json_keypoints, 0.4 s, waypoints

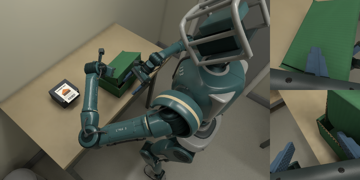R 365 63 98, 28 69 -66, 93 -38 0, 90. L 494 74 163, 17 -68 -71, -97 -23 -1, 0. Base. Camera -5 572 973, 31 -48 -82, -80 -60 5
{"right": {"points": [330.8, -20.3, 177.6, 313.7, 83.5, 98.0, 415.6, 41.9, 97.8]}, "left": {"points": [473.5, 155.1, 248.6, 483.9, 71.3, 162.8, 503.4, 75.9, 163.0]}, "base": [0.0, 0.0, 0.000]}

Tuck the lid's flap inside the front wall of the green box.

{"right": {"points": [325.0, -20.4, 181.6, 307.7, 83.4, 101.9, 409.8, 41.7, 101.7]}, "left": {"points": [442.2, 153.2, 228.8, 451.5, 69.0, 143.2, 471.7, 73.7, 143.3]}, "base": [0.1, 0.0, 0.000]}
